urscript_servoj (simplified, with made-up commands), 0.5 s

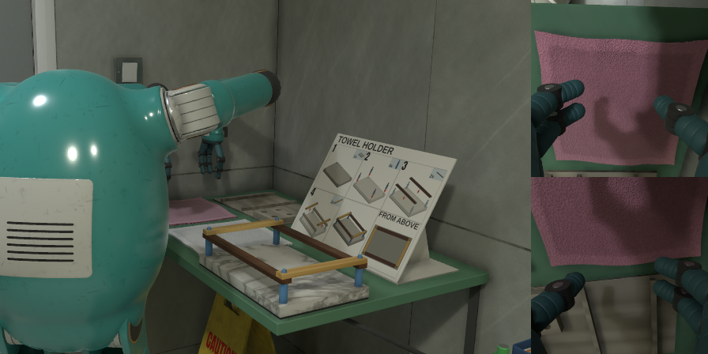R joints 94 52 -85 69 101 -82 5, 574 -239 119, 0 0 -100, 87 50 1, 61, tips 0 -40 146, 12 39 147, -12 39 147. L joints 96 13 -70 60 86 -92 -84, 492 -86 112, -1 0 -100, 86 51 -1, 62, tips 0 40 145, 12 -39 147, -12 -39 146. Torso joints 484. Base. Camera -1331 -395 507, 98 0 -21, 0 -100 3
right: servoj([1.6477, 0.9155, -1.4853, 1.1975, 1.7543, -1.4278, 0.0871])
right: rq_move(131)
right: set_thumb([0.000, -0.040, 0.146])
right: set_index([0.012, 0.039, 0.147])
right: set_middle([-0.012, 0.039, 0.147])
left: servoj([1.6826, 0.2242, -1.2220, 1.0454, 1.5050, -1.5973, -1.4593])
left: rq_move(130)
left: set_thumb([0.000, 0.040, 0.145])
left: set_index([0.012, -0.039, 0.147])
left: set_middle([-0.012, -0.039, 0.146])
set_torso([0.484])
set_base([0.000, 0.000, 0.0000])

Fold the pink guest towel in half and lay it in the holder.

right: servoj([1.5290, 0.9334, -1.4918, 1.3001, 1.6751, -1.2874, 0.1554])
right: rq_move(130)
right: set_thumb([0.000, -0.040, 0.145])
right: set_index([0.012, 0.039, 0.146])
right: set_middle([-0.012, 0.039, 0.146])
left: servoj([1.5752, 0.2001, -1.2811, 1.1062, 1.4158, -1.5140, -1.4066])
set_base([0.000, 0.000, -0.0002])
